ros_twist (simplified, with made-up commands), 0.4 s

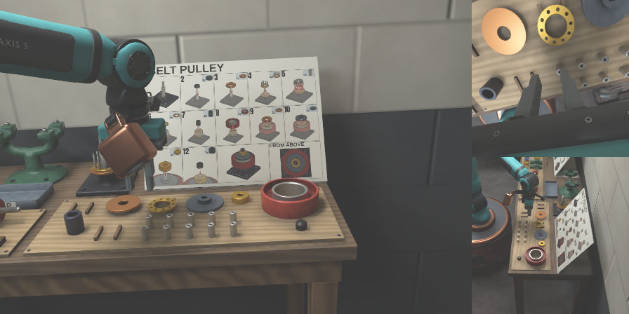R 625 6 86, 0 1 -100, 61 -79 0, 27. Camera 195 -633 418, 69 63 -36, 66 -75 -5

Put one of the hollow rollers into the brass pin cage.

twist: {linear: {x: -0.006, y: -0.018, z: -0.058}, angular: {x: 0.00, y: 0.00, z: -0.04}}
gripper: {position: 0.027}
